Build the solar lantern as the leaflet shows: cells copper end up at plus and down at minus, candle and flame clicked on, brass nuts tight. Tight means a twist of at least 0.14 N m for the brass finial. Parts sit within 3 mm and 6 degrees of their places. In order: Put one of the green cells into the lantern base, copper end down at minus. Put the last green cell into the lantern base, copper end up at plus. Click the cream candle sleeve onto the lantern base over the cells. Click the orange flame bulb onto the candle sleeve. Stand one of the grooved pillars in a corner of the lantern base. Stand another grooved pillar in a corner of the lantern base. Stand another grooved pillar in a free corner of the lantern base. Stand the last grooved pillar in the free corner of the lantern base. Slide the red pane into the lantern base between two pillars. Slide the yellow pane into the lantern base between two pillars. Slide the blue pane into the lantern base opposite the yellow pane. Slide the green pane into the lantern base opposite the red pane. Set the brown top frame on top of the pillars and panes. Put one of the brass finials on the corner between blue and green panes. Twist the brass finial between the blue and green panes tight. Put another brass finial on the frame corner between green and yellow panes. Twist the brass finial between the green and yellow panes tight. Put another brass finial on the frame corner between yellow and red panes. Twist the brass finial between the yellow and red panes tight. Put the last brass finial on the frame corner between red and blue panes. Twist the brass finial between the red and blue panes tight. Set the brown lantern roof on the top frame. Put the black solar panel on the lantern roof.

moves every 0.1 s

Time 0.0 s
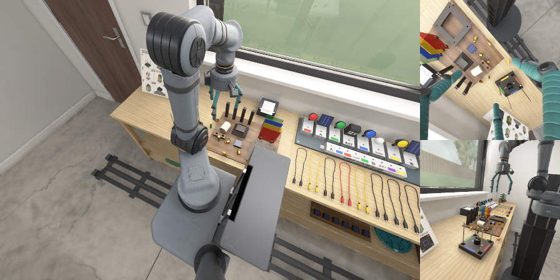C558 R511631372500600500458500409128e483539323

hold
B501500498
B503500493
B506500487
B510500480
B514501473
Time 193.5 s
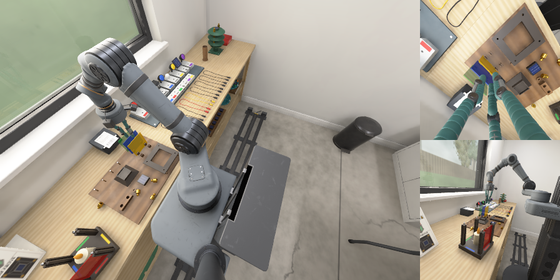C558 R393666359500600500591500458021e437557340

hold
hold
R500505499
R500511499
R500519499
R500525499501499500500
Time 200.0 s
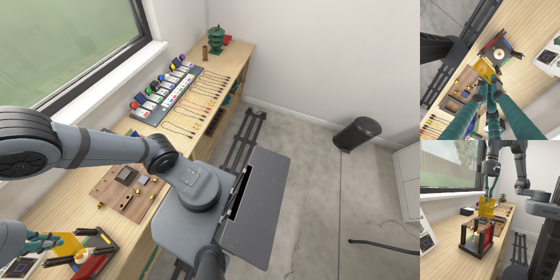C558 R380642242500600500445500417007e424551277

R500516501499499500500
R500514500
R501512501
R501510500
hold
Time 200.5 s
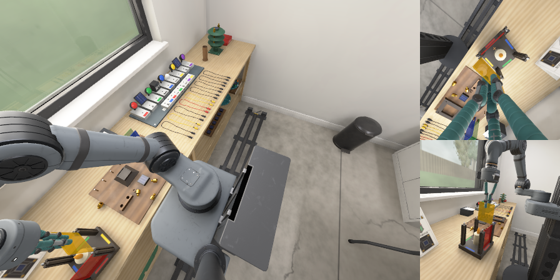C558 R381649242500600499445500416007e423553277

R500501500
hold
hold
R500505500
R499512500
R499520500
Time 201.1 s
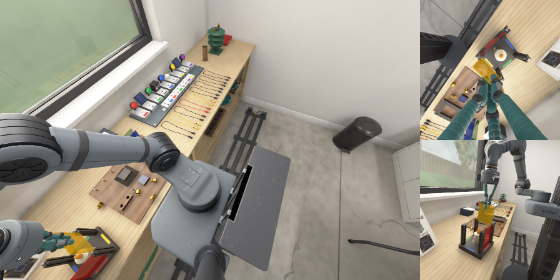C558 R380652242500600499445500416007e422554276

R500525500
R500527500
R500528500
R500528500
R500527500
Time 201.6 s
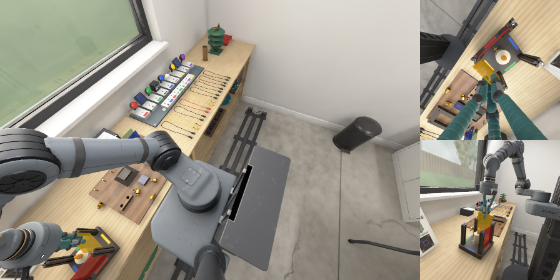C558 R380667242500600500445500416007e418560273

R500526500
R500524500
R500518500
R500511500
hold
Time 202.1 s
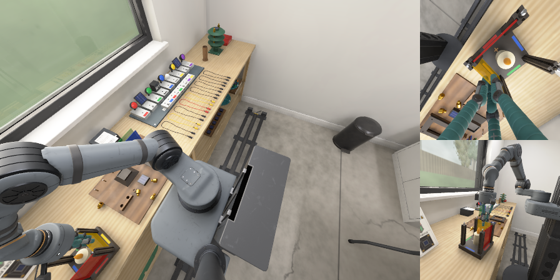C558 R380678242500600499445500416007e415566271

R501502500
hold
hold
R500502500500500500512
hold
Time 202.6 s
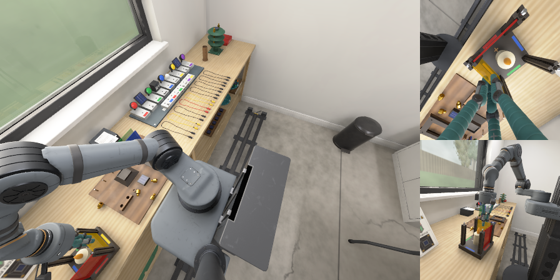C558 R380678242500600499445499416009e415566271

hold
hold
hold
hold
hold
hold
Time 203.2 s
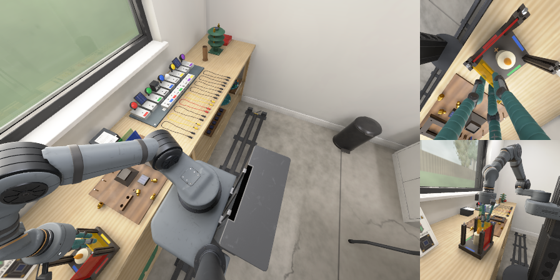C558 R380678242500600499445499416020e415566271

R500493500
R500485500
R500477500
R501472502500498500500
R501472511501493500500
